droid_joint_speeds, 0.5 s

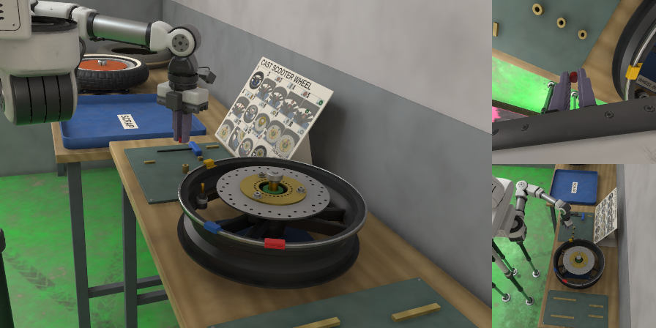R joints -101 100 87 130 81 86 -70, 539 210 144, 0 0 -100, 65 -76 0, 12. Torso joints 650. Base. Camera 249 -801 541, 38 83 -40, 92 -38 8

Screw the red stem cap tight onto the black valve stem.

[0.44, 0.21, -0.05, 0.33, -0.14, -0.18, -1.76, 1.00, 0.000, 0.000, 0.000, 0.000]
